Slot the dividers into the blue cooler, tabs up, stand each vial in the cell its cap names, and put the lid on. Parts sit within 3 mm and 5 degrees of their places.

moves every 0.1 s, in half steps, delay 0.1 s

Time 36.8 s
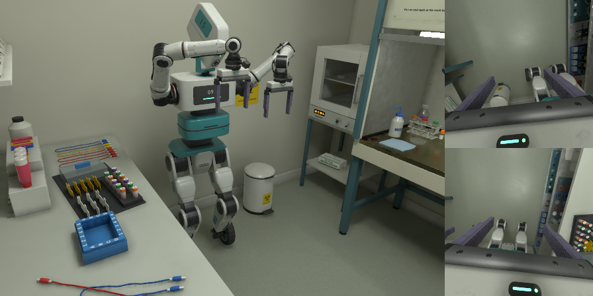C524 R512605584500600500411500454128e440551593 L573630642500600500411500454128e592559713

B552500500
B556500500
B560500499
B563500499
B566500500
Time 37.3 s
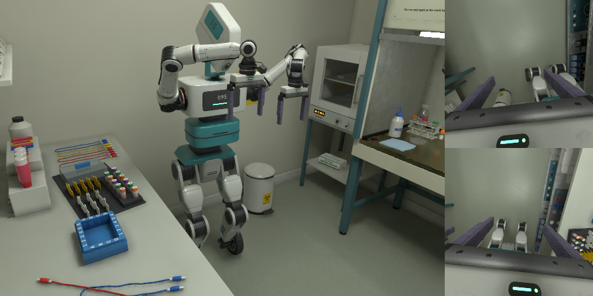C524 R525606559500600500411500454128e454551568 L586630617500600500411500454128e605559687

B568500500
B570500500
B572500500
B573500500
B573500500
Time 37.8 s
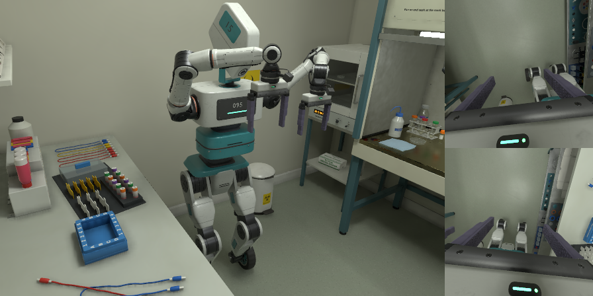C524 R544606522500600500411500454128e471551534 L605630581500600500411500454128e623559653

B572500499
B570500499
B568500500
B567500500
B564500500
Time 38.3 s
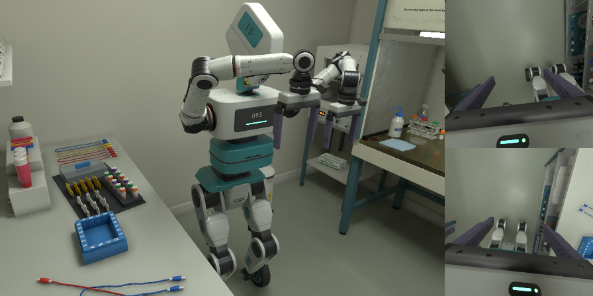C524 R562606487500600500411500454128e489551499 L623630546500600500411500454128e641559618

B560500500
B556500500
B553500500
B548500500
B542500500
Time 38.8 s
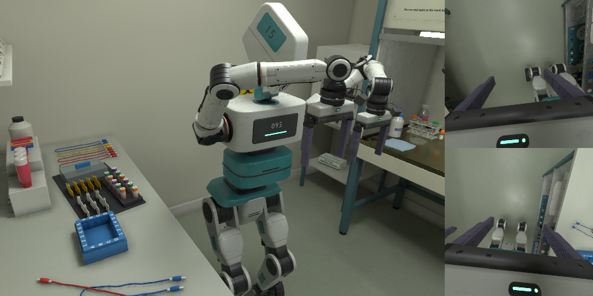C524 R577606458500600500411500454128e504551470 L638630517500600500411500454128e656559590

B537500499
B531500499
B525500500
B519500500
B512500500
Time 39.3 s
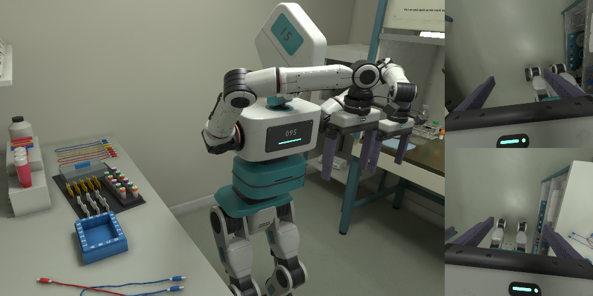C524 R586606441500600500411500454128e513551453 L647630499500600500411500454128e665559572

B505500500
B501500497
B500500490
B500500481
B500500472
